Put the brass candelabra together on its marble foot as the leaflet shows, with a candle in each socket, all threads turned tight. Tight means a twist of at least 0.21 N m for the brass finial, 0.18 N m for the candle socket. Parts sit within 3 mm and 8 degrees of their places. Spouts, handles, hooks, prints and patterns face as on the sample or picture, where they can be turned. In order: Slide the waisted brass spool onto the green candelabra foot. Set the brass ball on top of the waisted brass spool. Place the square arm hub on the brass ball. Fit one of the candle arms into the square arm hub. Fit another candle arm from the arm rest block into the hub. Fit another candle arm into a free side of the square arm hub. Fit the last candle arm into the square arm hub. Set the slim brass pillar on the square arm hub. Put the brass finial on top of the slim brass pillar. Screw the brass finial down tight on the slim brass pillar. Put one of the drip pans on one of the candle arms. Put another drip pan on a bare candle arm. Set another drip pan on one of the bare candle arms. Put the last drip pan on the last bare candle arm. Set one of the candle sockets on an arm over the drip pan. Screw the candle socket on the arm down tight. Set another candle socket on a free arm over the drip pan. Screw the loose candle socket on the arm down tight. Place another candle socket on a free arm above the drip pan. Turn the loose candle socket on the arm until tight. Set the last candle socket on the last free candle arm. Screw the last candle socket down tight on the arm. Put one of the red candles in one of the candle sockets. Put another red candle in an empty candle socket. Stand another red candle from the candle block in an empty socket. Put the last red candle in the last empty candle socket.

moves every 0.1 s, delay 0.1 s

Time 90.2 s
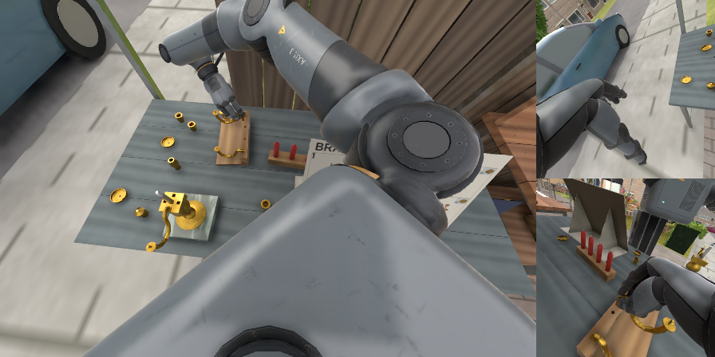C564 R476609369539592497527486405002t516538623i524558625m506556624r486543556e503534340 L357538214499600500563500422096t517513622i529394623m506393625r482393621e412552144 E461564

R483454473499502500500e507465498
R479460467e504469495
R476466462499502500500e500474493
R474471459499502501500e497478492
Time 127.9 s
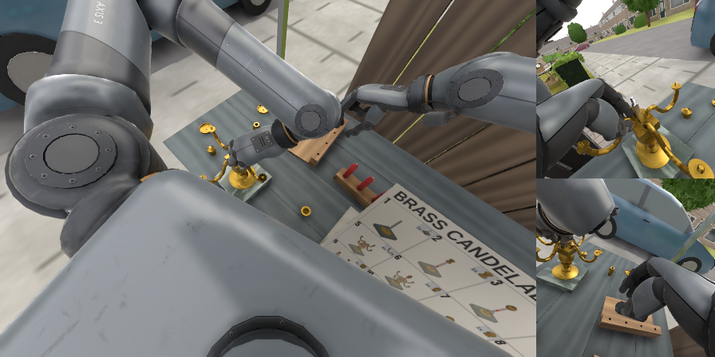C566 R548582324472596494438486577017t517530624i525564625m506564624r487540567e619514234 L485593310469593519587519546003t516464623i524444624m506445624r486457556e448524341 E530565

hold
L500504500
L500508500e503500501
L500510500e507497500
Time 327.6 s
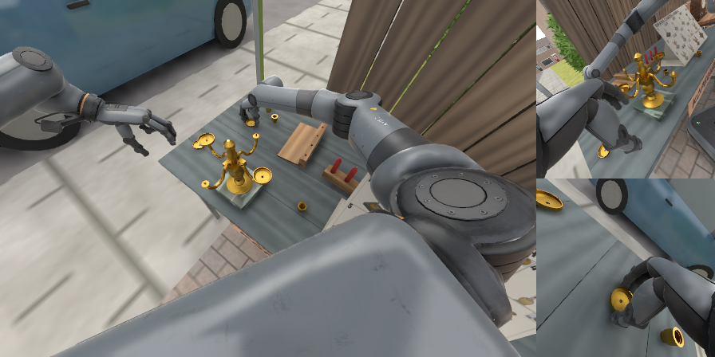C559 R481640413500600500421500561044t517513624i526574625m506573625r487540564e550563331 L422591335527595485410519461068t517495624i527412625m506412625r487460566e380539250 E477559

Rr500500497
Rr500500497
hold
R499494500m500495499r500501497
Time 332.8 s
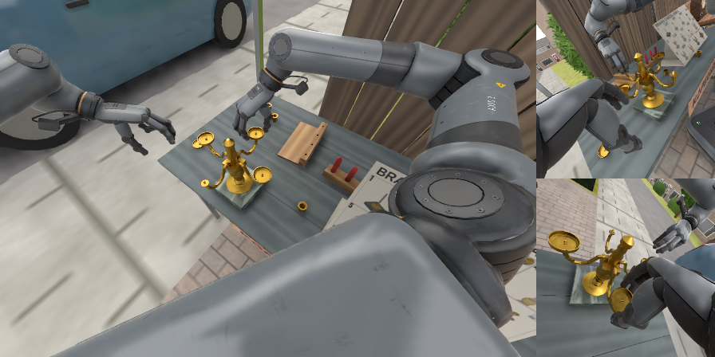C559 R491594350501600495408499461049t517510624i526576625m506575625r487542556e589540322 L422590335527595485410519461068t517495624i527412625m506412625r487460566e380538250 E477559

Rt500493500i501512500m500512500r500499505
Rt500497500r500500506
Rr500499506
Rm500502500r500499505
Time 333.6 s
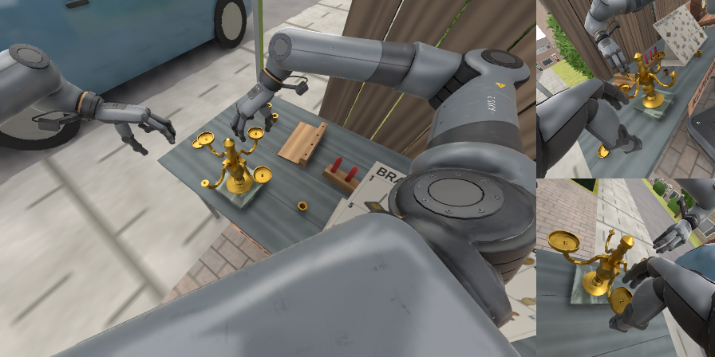C559 R491594350501600495408499461067t517504624i527588625m506588625r487540566e589540322 L422590335527595485410519461068t517495624i527412625m506412625r487460566e380538250 E477559

R507474505498502501500 L506517535503486507500
R515476509494504502500 L506524541503486508500
R529485517491507503500 L507529545503486508500e515506527
R542496523489509504500e517494486 L507532545503486508500e519506528
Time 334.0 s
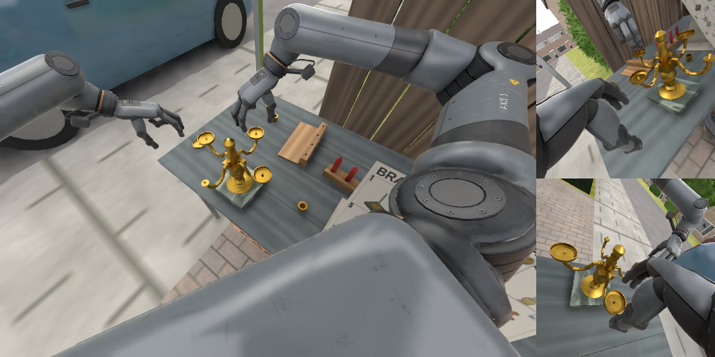C559 R494584352499600492407496464067t517505624i527588625m506589625r487540567e591537321 L423597349520598492417513446068t517495624i527412625m506412625r487460566e384540257 E477559

R548505525488509505500e517497486 L507534543503487508500e521508530
R545510524489509505500e513501488 L507535542503487509500
R533516518492507504500 L506537539502487509500
R520518511494505503500 L505538535502488508500
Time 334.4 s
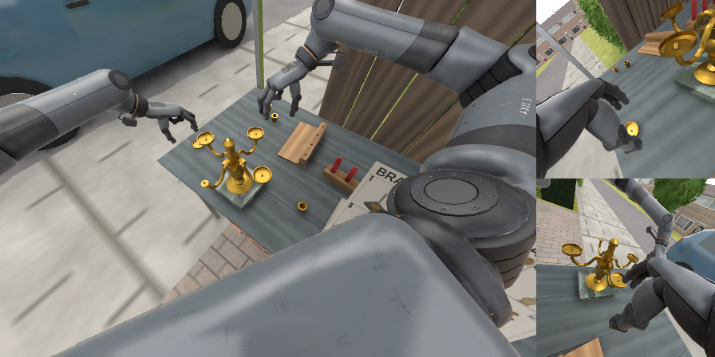C559 R512585361490597477404485478067t517505624i527588625m506589625r487540567e597536315 L426611368510600498428506431068t517495624i527412625m506412625r487460566e393543269 E477559

R508512504 L503534525501490506500
R502504500499501500500 L502527514501493504500
L501515505501496503500
hold
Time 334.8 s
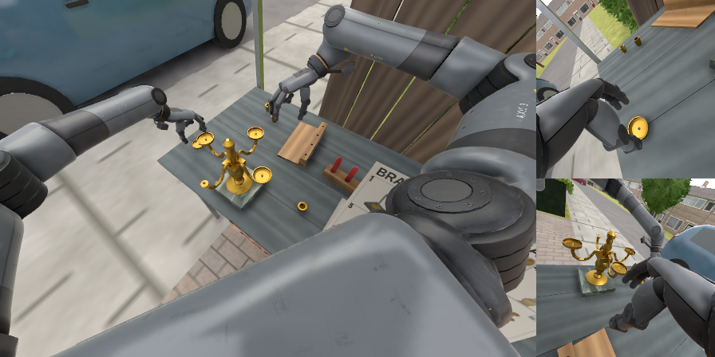C559 R517590363486595472403481484067t517505624i527588625m506589625r487540567e598538314 L427625379501600499438500421068t517495624i527412625m506412625r487460566e403549278 E477559

L500500500
hold
L500503500
L498511500501499500500
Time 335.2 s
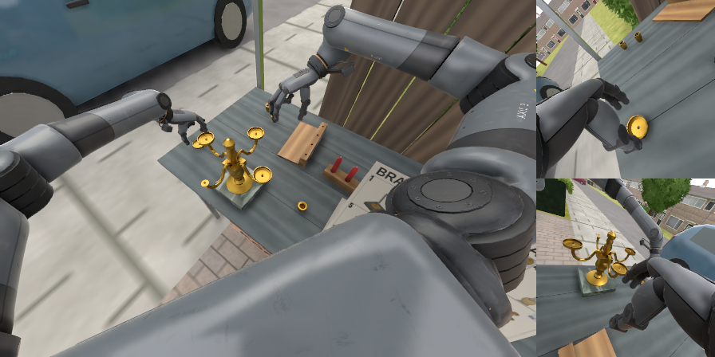C559 R517590363486595472403481484067t517505624i527588625m506589625r487540567e598538314 L427627379500600500439500421068t517495624i527412625m506412625r487460566e404550278 E477559

L497520500
L498525500
L500524501
L500514500
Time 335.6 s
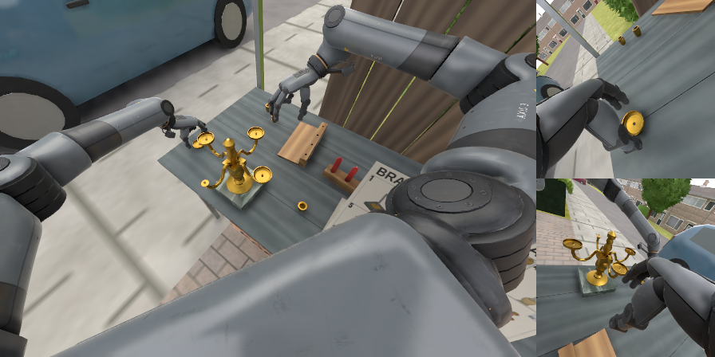C559 R517590363486595472403481484067t517505624i527588625m506589625r487540567e598538314 L426634379500600500440500420068t517495624i527412625m506412625r487460566e406555279 E477559

R500500500
hold
L500500500
Le501497502
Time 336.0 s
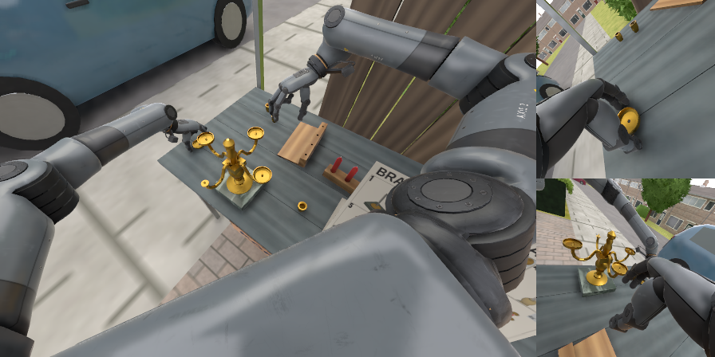C559 R517590364486595472403481484067t517505624i527588625m506589625r487540567e598538314 L426638379500600500440500420068t517496624i527412625m506412625r487460566e408557279 E477559

hold
hold
Lt500499500i500501500m500503500
Lt500497500i500504500m500505500
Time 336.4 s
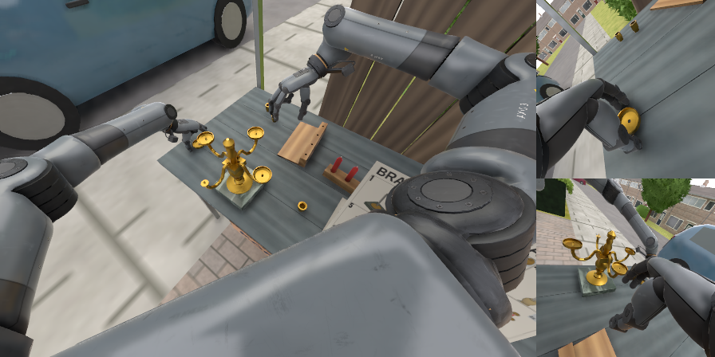C559 R517590364486595472403481484067t517505624i527588625m506589625r487540567e598538314 L426638379500600500440500420068t517496624i527412625m506412625r487460566e408556279 E477559

Lm500505500
Lt500497500i500504500m500505500
Lt500497500i500504500m500505500
Lt500497500i500504500m500505500
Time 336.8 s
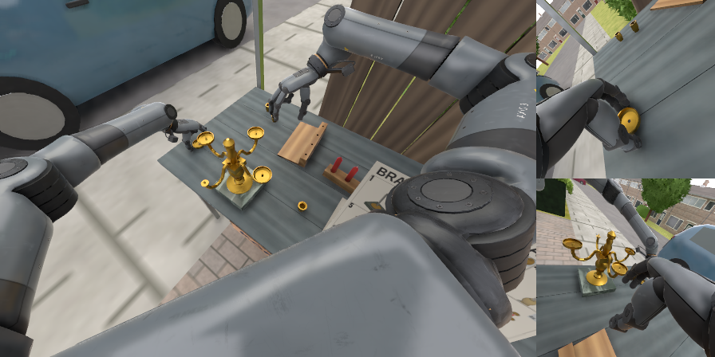C559 R517590364486595472403481484067t517505624i527588625m506589625r487540567e598538314 L426638379500600500440500420060t517493624i527415625m506417625r487460566e408556279 E477559

Lt500497500i500504500m500505500
Lt500497500i500505500m500505500
Lt499497500i500505500m500505500
Lt499496500i500505500m500505500
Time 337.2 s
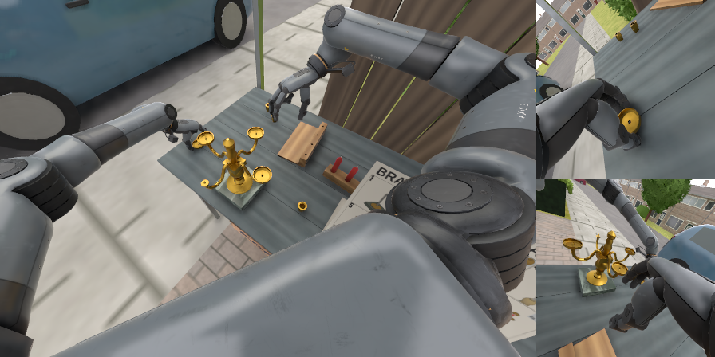C559 R517590364486595472403481484067t517505624i527588625m506589625r487540567e598538314 L426638379500600500440500420052t517490624i527420625m506423625r487460566e408556279 E477559

Li499506500m500505500
Lt500501500i499506500m500500499
Li499506500m500499500
Lt500499500i500502500m500501500
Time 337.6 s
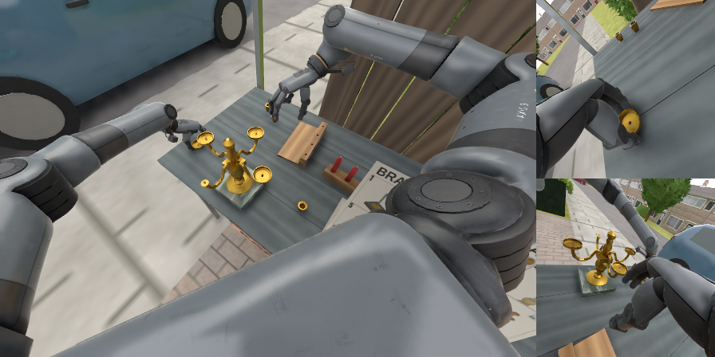C559 R517590364486595472403481484067t517505624i527588625m506589625r487540567e598538314 L426637379500600500440500420046t517489624i526426625m506426625r487460566e408556279 E477559

Lt501494499i500502499m500504499
Lt501489499i500504499m500506499r500500498
Lt501487499i500505499r500500497
Lt500489499i500506499m500505499
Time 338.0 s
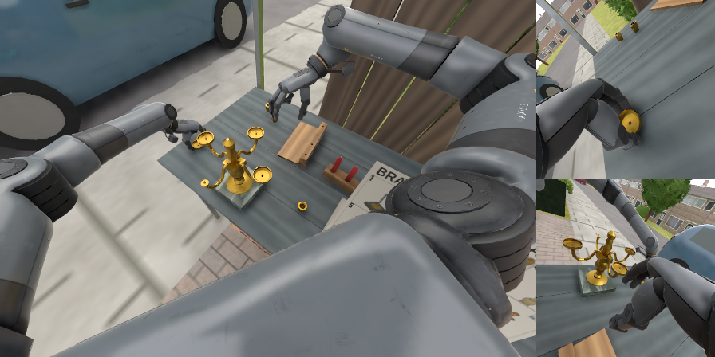C559 R517590364486595472403481484067t517505624i527588625m506589625r487540567e598538314 L426638379500600500440500420045t517488624i526427625m506427625r487460565e408556279 E477559

Lt500488499i499507499m500507498r500500497
Lr500500497
Lr500500497
L499499500
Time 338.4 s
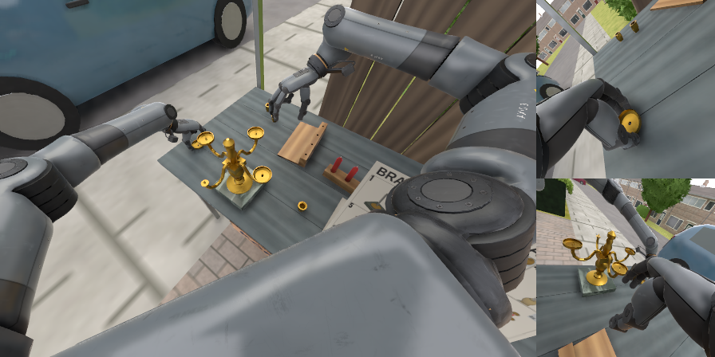C559 R517590364486595472403481484067t517505624i527588625m506589625r487540567e598538314 L426638379500600500440500420044t516488624i526428625m506427625r487460562e408556279 E477559

L495491501t501488499r500500497
L488482501500502500500
L474475499500506500500
L463473493500510500500r500499499
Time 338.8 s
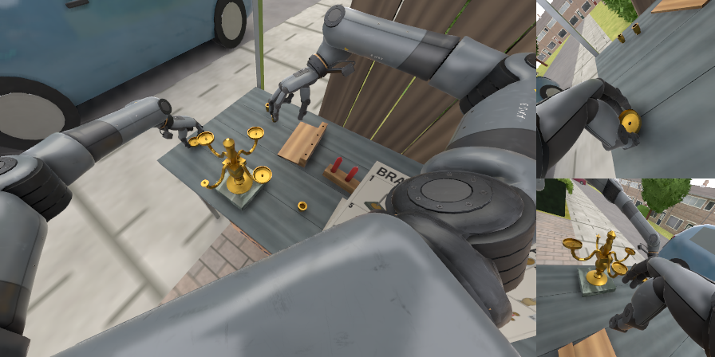C559 R517590364486595472403481484067t517505624i527588625m506589625r487540567e598538314 L423633380500600500438500422044t516488624i526428625m506427625r487460559e407555279 E477559

L468468481500514499500
L481465469500517499500e468481476
L496464460500518500500r500499499e464477471
L509465456500517500500e467475469
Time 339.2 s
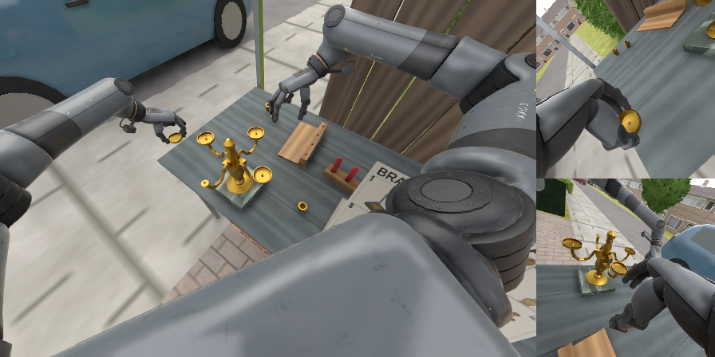C559 R517590364486595472403481484067t517505624i527588625m506589625r487540567e598538314 L412619370500600501423501437044t516488624i526428625m506427625r487459558e398550273 E477559

L518468456500516500500
L522471456499516499500r500499499
L525473456499516499500
L527474457499515499500e486484474
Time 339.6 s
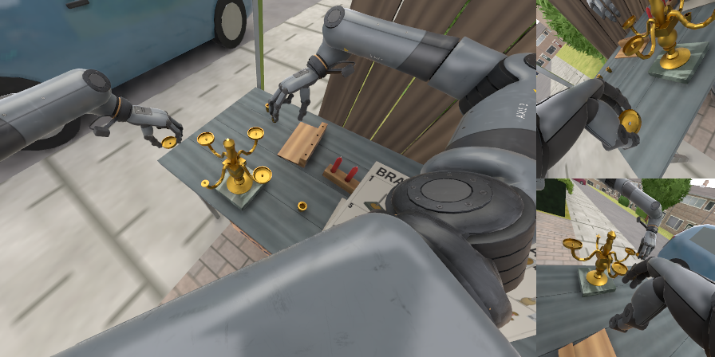C559 R517590364486595472403481484067t517505624i527588625m506589625r487540567e598538314 L419605352500600502410501457044t516488624i526428625m506427625r487458557e385541259 E477559

L530476457499514499500e489483477
L532477458499514500500e492483480
L534478458499514500500
L534479459499514499500
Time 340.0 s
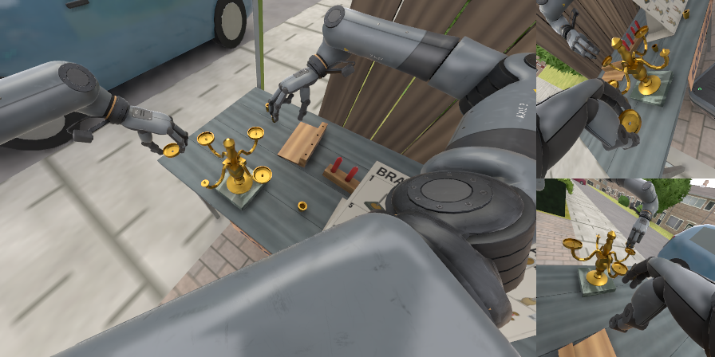C559 R517590364486595472403481484067t517505624i527588625m506589625r487540567e598538314 L431595334500600503403501477044t516488624i526428625m506427625r486458556e380533249 E477559

L536480460499513499500
L537482461499513499500
L540484462499514499500e500490496
L539487465499513499500e502490501
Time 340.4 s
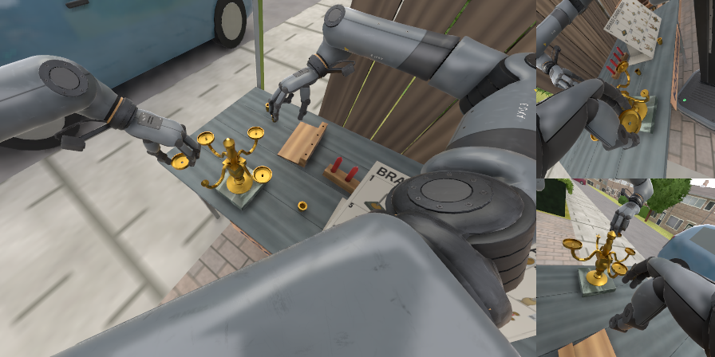C559 R517590364486595472403481484067t517505624i527588625m506589625r487540567e598538314 L446587317501600502400501497044t516488624i526428625m506427625r486458556e378530243 E477559

L534492474499511500500
L526497483499508500500
L514500492500505499500
L505500498
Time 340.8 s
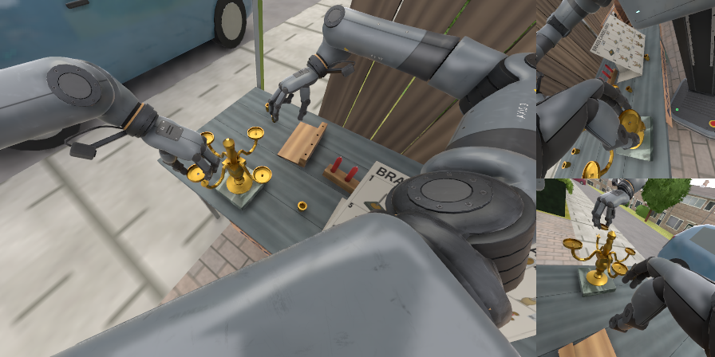C559 R517590364486595472403481484067t517505624i527588625m506589625r487540567e598538314 L459584307501600502401501511044t516488624i526428625m506427625r486458556e379527245 E477559

hold
hold
L500507499
L499515499500500499500
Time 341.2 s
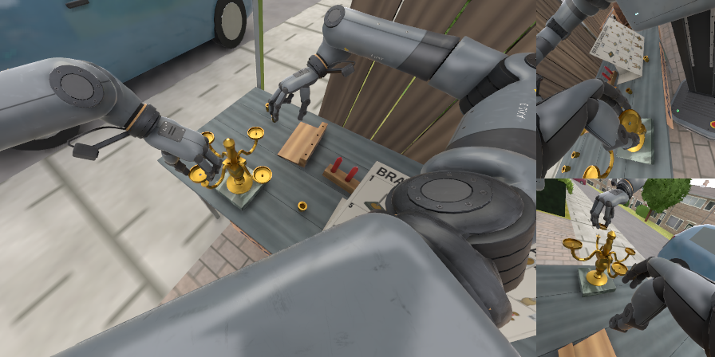C559 R517590364486595472403481484067t517505624i527588625m506589625r487540567e598538314 L460584307502600502401502512044t516488624i526428625m506427625r486458556e379527245 E477559

L499517499
L500515499500500499500
L500511499
L500507500
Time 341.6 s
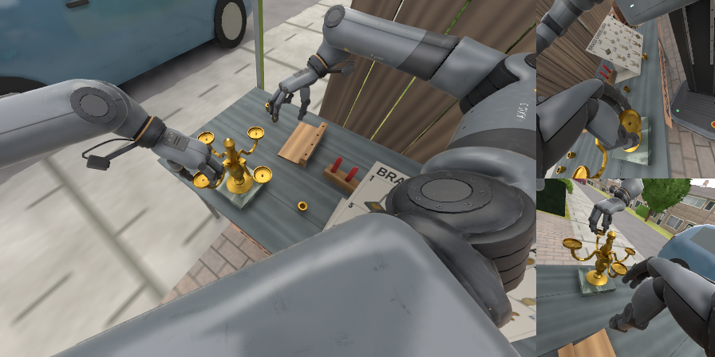C559 R517590364486595472403481484067t517505624i527588625m506589625r487540567e598538314 L460591307503600502401503512044t516488624i526428625m506427625r486458556e379530245 E477559

L500503500
L500501500
hold
hold
L500502500
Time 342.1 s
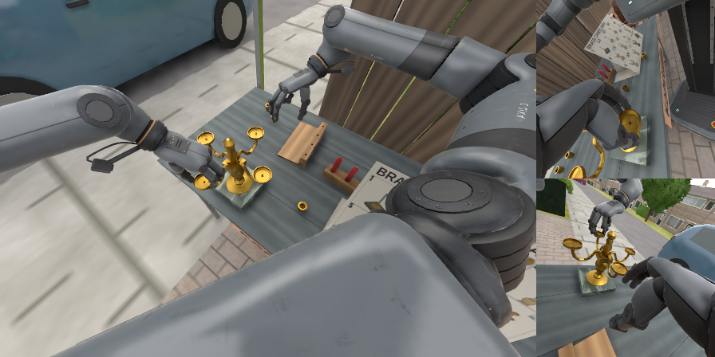C559 R517590364486595472403481484067t517505624i527588625m506589625r487540567e598538314 L460592307503600502401503512044t516488624i526428625m506427625r486458556e379531245 E477559

L500504500
hold
L500501500
hold
Lt502488499
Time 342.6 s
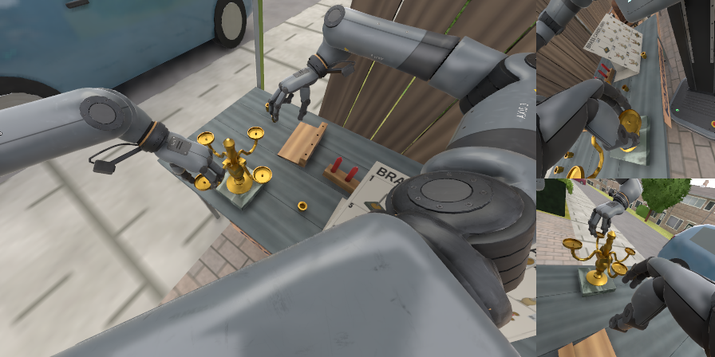C559 R517590364486595472403481484067t517505624i527588625m506589625r487540567e598538314 L460593307503600502401503512044t516488624i526428625m506427625r486458556e379532246 E477559

Lt502491499i500505499m500505499
Lt500497500i500502500m500502500
Lt499500500i500499500m500499500
Lt499501500m500498500
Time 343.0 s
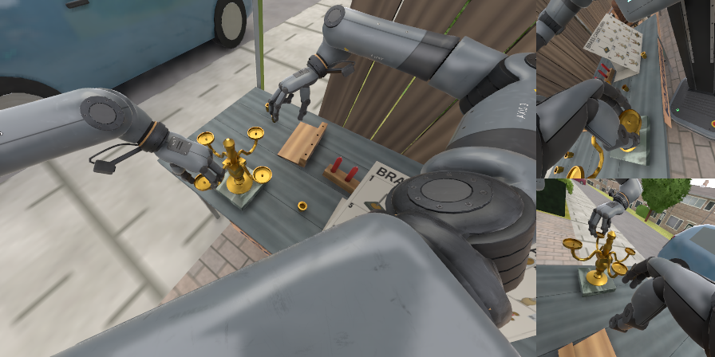C559 R517590364486595472403481484067t517505624i527588625m506589625r487540567e598538314 L460593307503600502401503512044t517488624i526428625m506427625r486458556e379532246 E477559

Lt500502500i500498500m500498500
Lt500502500i500497500m500498500
Lt500505500i501493500m500493500r500501502
Lt500509500i501486500m500487500r500501505
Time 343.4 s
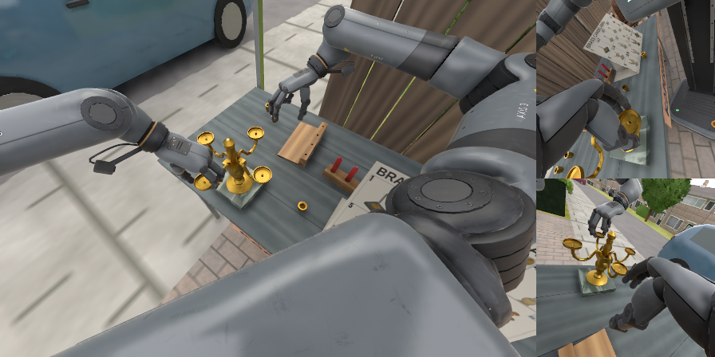C559 R517590364486595472403481484067t517505624i527588625m506589625r487540567e598538314 L460593307503600502401503512049t516490624i526426625m506425625r486458556e379532246 E477559

Lt500506500r500500506
Lt501501500r500501505
Lr500501505
Lm500499500r500501504
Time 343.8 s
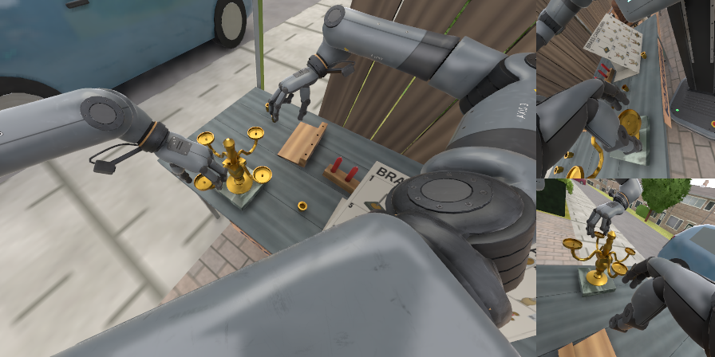C559 R517590364486595472403481484067t517505624i527588625m506589625r487540567e598538314 L460593307503600502401503512068t516497624i527412625m506413625r487458562e379532246 E477559

Lt500499500
hold
Lr500500501
R500500501500501500500t500502500i500499500m500497500 L500499500
R499500507501508499500t500507500i499493500m500492500 L500491499
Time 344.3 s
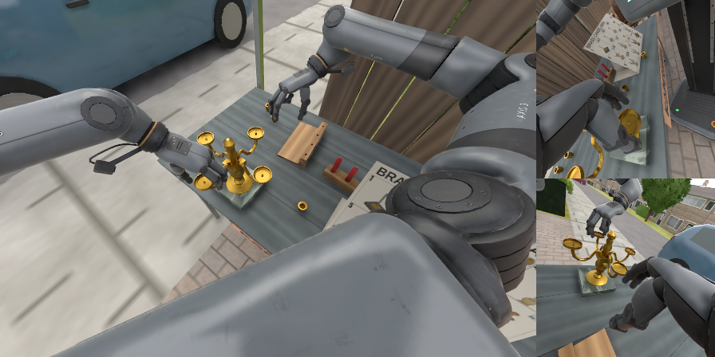C559 R517590364486595472403481484067t517505624i527588625m506589625r487540567e598538314 L460593307503600502401503512067t517495624i527412625m506412625r487459566e379532246 E477559

R497500515503515499500t500501500i500501500m500499500 L499482500e500490497
R496502521504518498500t500505500i500499500m500498500r500500499 L496476502499498499500e500489496
R495505526503519498500t500501500i500499500m500497500r500500501 L491477506497495498500e500491496
R494508530503520498500t500504500m500495500r500500501 L479484516494491497500
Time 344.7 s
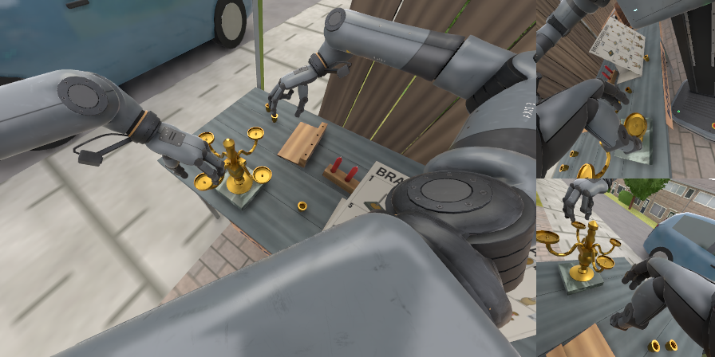C559 R515591371483596479401483504060t517509624i527586625m506585625r487540566e599537313 L458586308504600501401504510067t517495624i527412625m506412625r487459567e379529245 E477559

R493510532503520497500t500504500i500496500m500495500r500500501 L467492527493487496500
R492511534503519497500i500496500 L461498531492486495500
R492511534503519497500t500504500i500496500r500500499 L459501531493487495500
R492512535503519496500t500501500i500500499m500499500 L459503531493487495500e502506508
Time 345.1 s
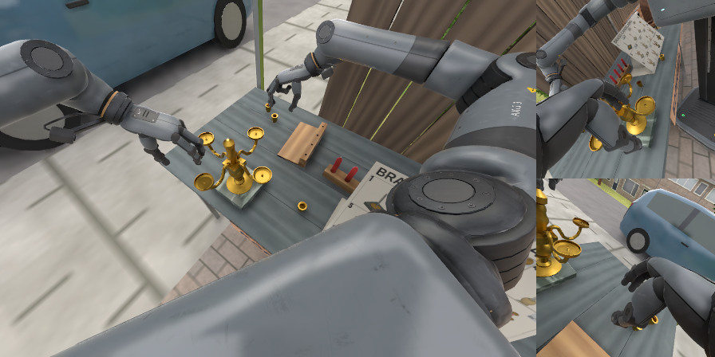C559 R513596385482598487406487532051t517513624i527581625m506579625r487540567e597538315 L445583318512599492401511491067t517495624i527412625m506412625r487459567e379530244 E477559

R492513535503519496500t500505499i500498499m500497499r500500498 L460505531494487495500e503506510
R492514536503519496500t500500499i500499500m500499500r500500501e485502512 L462509530494487495500e504509513
R492514536503520496500t500504499i500497500m500498499r500500499e482501513 L464513528494488495500
R492514536502520496500t500499500i500499500m500501500r500500501 L473515520496489496500
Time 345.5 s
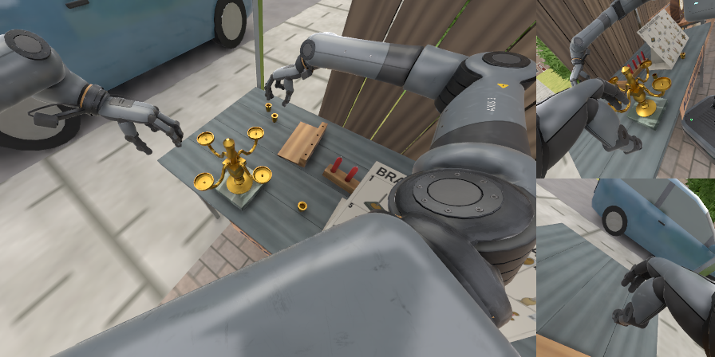C559 R510601401485599495418491557046t517516623i526579625m506577624r487540566e591540320 L428585331522596485406517471067t517495624i527412625m506412625r487459567e380533248 E477559

R492516535502519496500 L483516512497492497500
R492516535502519496500 L493510505499496498500
R492516535501519496500
R493518534501520496500
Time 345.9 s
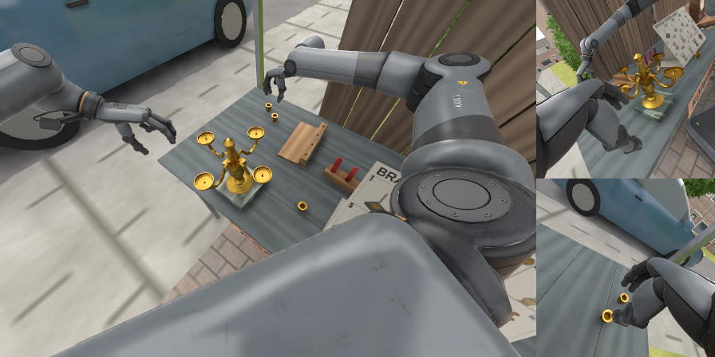C559 R506608416490600499437495577046t517516623i526578624m506578624r487540567e581543326 L422590336528595484410520462067t517495624i527412625m506412625r487459567e381537251 E477559

R493518533501520496500 L500500500
R493520532500519496500
R493522529500519496500
R494522523500518496500
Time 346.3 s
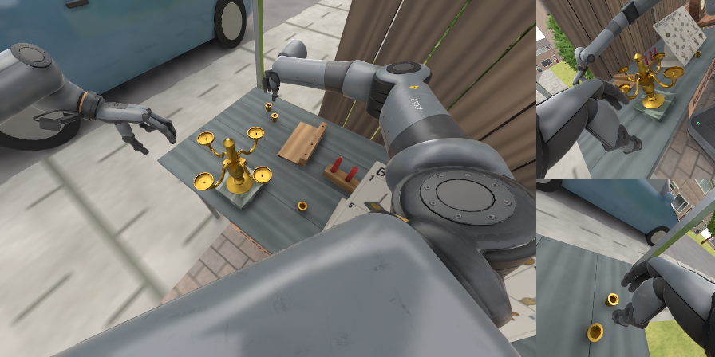C559 R504616430495600500461498592046t517516623i526578624m506578624r487540567e565549332 L422590336528595484410520462067t517495624i527412625m506412625r487459567e381537251 E477559

R496521515500516496500
R498512508500510497500
R500504502
hold
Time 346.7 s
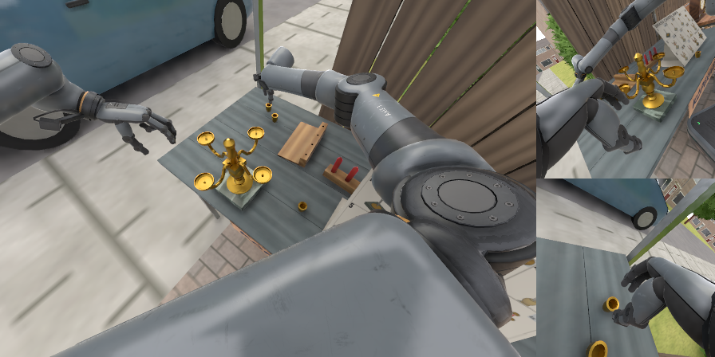C559 R503623435500600499478501598046t517516623i526578624m506578624r487540567e549555333 L422590336528595484410520462067t517495624i527412625m506412625r487459567e381537251 E477559

hold
hold
hold
R499507499
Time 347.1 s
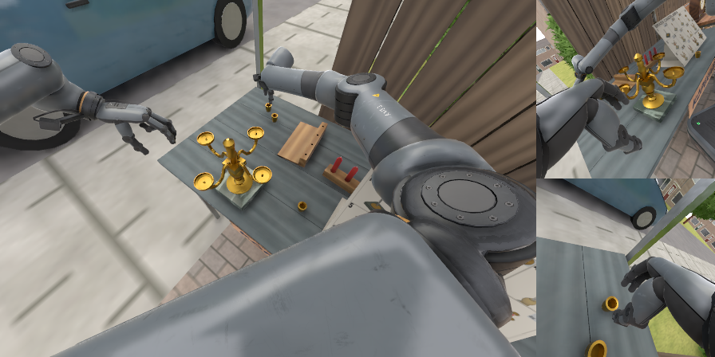C559 R503623435500600500478500598046t517516623i526578624m506578624r487540567e549555333 L422590336528595484410520462067t517495624i527412625m506412625r487459567e381537251 E477559

R499515498500499501500
R498520498
R499521499
R499520499
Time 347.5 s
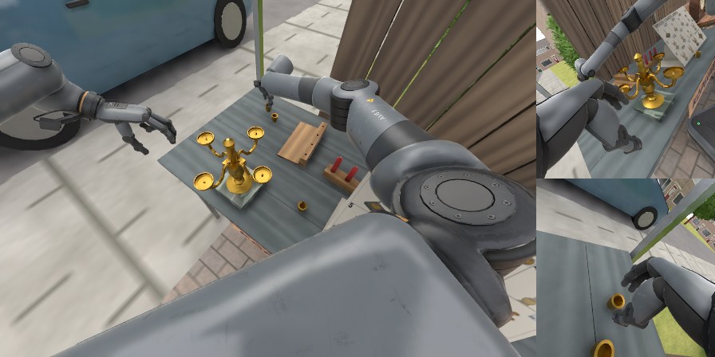C559 R502630435499600500478500597046t517516623i526578624m506578624r487540567e547558332 L422590336528595484410520462067t517495624i527412625m506412625r487459567e381537251 E477559

R500516500500500500500
R500509500
hold
hold
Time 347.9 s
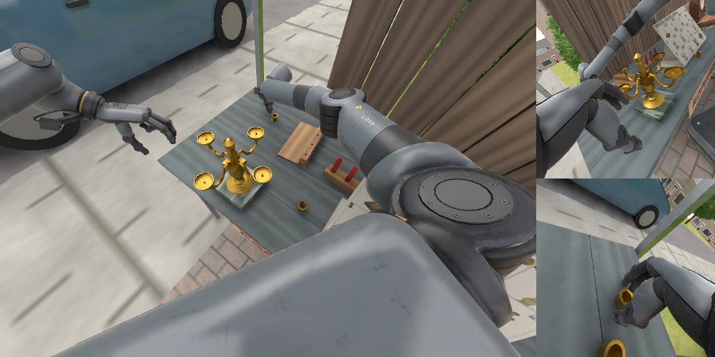C559 R502635434499600499478500597046t517516623i526578624m506578624r487540567e542562331 L422590336528595484410520462067t517495624i527412625m506412625r487459567e381537251 E477559

hold
Rt500505500i500496500m500495500
hold
Ri500496500m500495500
Rt500503500i500496500m500495500
Rt500503500i500496500m500495500
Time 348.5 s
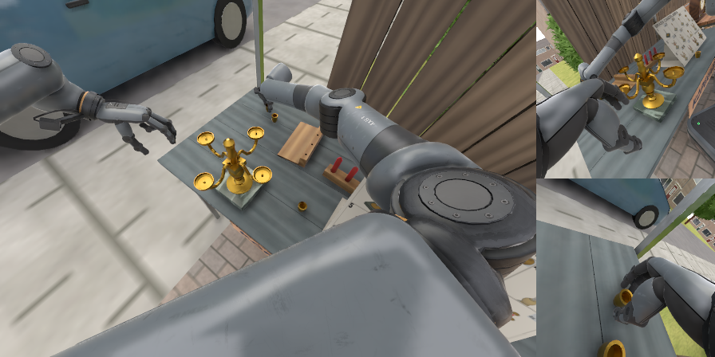C559 R502635434499600499478500597037t517520623i526575624m506573624r487540567e542562331 L422590336528595484410520462067t517495624i527412625m506412625r487459567e381537251 E477559

Ri500496500m500495500
Rt500503500i500496500m500495500
Rt500503500i500496500m500495500
Rt500503500i500496500m500495500
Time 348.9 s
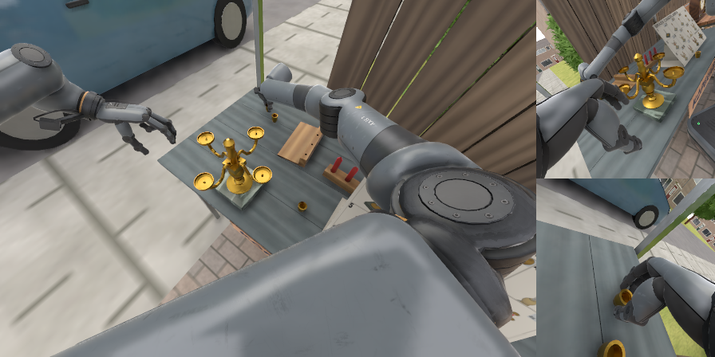C559 R502635434499600499478500597029t517523623i526570624m506567624r487540567e542562331 L422590336528595484410520462067t517495624i527412625m506412625r487459567e381537251 E477559

Rt500504500i500496500m500495500
Ri500496500m500500501
Rt500499500i500496500m500501500
Ri500498500
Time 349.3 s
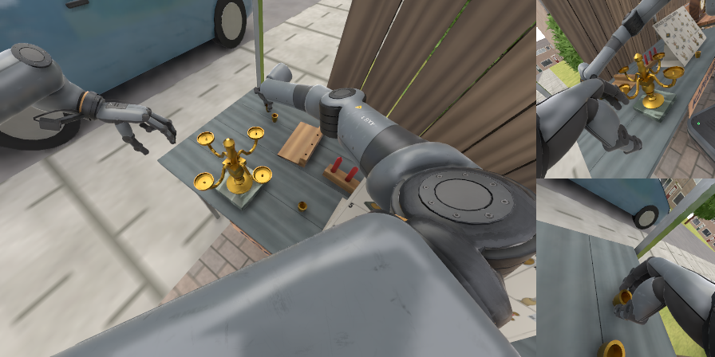C559 R502635434499600500478500597023t517525624i525565624m506563625r487540567e542562331 L422590336528595484410520462067t517495624i527412625m506412625r487459567e381537251 E477559

Rt500504499i500500499m500496498r500500499
Rt500510498i500499499m500494498r500500497
Rt500507499i500500499m500496499
Ri500498500r500500497
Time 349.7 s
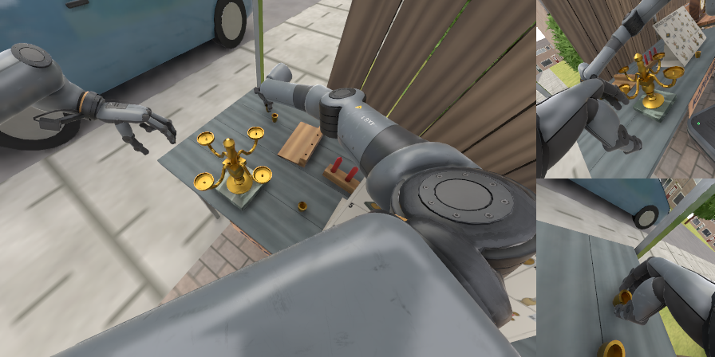C559 R502635434499600499478500597022t517526623i525565624m506563624r487540566e542562331 L422590336528595484410520462067t517495624i527412625m506412625r487459567e381537251 E477559

Rt500506499i500497500m500496499r500500497
Rt501507499r500500497
Rr500500497
Rm500495498r500500497
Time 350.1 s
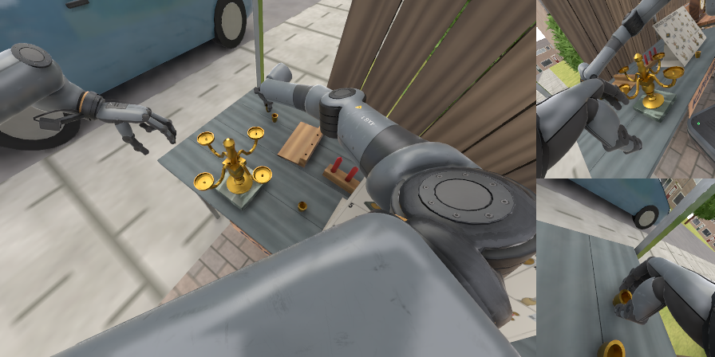C559 R502635434499600500478500597021t517526623i525564624m506563625r487540562e542562331 L422590336528595484410520462067t517495624i527412625m506412625r487459567e381537251 E477559

R500494500t500508498i500497499
R500483500500499500500r500501498e514486505
R500468498500497500500r500501498
R499455495499493500500t501509498
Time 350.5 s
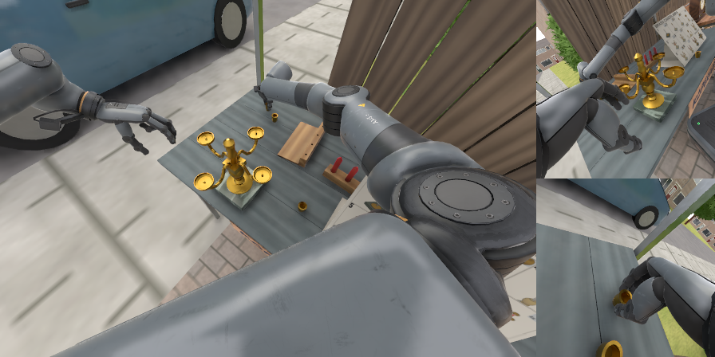C559 R502632434499600500477500597021t517526623i525564624m506563625r487541559e545560332 L422590336528595484410520462067t517495624i527412625m506412625r487459567e381537251 E477559

R496449491499490500500t501510498i500496499m500494498r500501499
R493447487500487501500r500501499
R491450482500485501500r500501499
R489452478499483500500
